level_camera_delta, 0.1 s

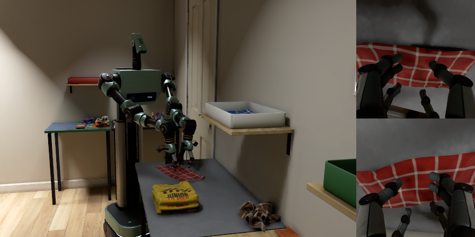R -30 605 1758, 9 99 5, -44 0 90, 50, tips 0 -34 146, 12 33 146, -12 33 147. L 47 605 1806, -8 99 -7, 61 0 -79, 51, tips 0 34 146, 12 -33 147, -12 -33 147. Base. Camera 1413, 0 18 98, 100 -1 0

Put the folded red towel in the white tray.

R500525509500500500499t500500500i500500500m500500500 L492525505500500500501t500501500i500500500m500500500 B500500500
